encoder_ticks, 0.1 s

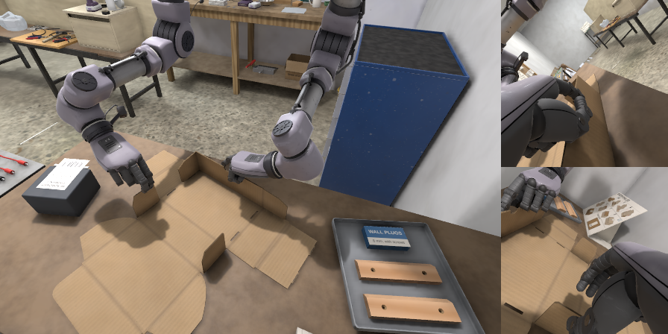R joints -2 3 94 51 -81 -79, 388 -140 98, 5 20 -98, 23 95 21, 34, tips 15 20 125, 22 69 125, 5 70 125, -11 40 66, -27 38 59. L joints -19 -7 97 51 -83 -109, 240 51 52, 11 -35 -93, 10 94 -34, 0, tips 32 -78 95, 26 -110 121, 5 -39 63, -11 -38 59, -27 -36 54. Torso joints 705. Base. Camera 660 284 561, -66 -31 -69, -43 90 1
2022,2082,3121,2628,1127,1148,34,15,20,125,22,69,125,5,70,125,-11,40,66,-27,38,59,1835,1969,3153,2632,1103,808,0,32,-78,95,26,-110,121,5,-39,63,-11,-38,59,-27,-36,54,705,0,0,2048

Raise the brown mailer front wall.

2031,2084,3069,2636,1154,1112,26,15,25,125,23,66,125,5,65,125,-11,40,66,-27,37,59,1840,1972,3125,2641,1118,799,0,32,-78,94,26,-108,122,5,-38,72,-11,-37,60,-27,-36,54,704,0,0,2048
